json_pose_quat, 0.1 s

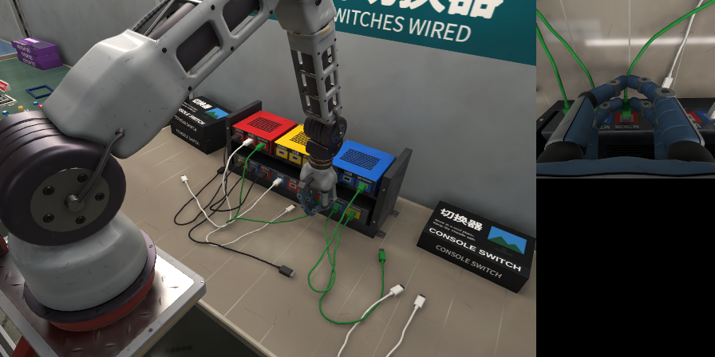R 716 -94 867, 2 0 -100, 1 100 0, 0, tips 18 -2 146, 18 7 147, -18 12 146, -18 -12 146. Base. Camera 66 -386 1481, 66 46 -59, 58 -81 2
{"arm": {"position": [0.716, -0.094, 0.867], "rotation": [0.008, 0.005, 1.000, 0.001], "gripper": 0.000, "thumb": [0.018, -0.002, 0.146], "index": [0.018, 0.007, 0.147], "middle": [-0.018, 0.012, 0.146], "ring": [-0.018, -0.012, 0.146]}, "base": [0.000, 0.000, 0.000]}

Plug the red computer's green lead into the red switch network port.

{"arm": {"position": [0.723, -0.095, 0.868], "rotation": [0.009, 0.005, 1.000, 0.001], "thumb": [0.018, 0.036, 0.113], "index": [0.018, -0.046, 0.094], "middle": [-0.018, -0.039, 0.100], "ring": [-0.018, 0.040, 0.100]}}
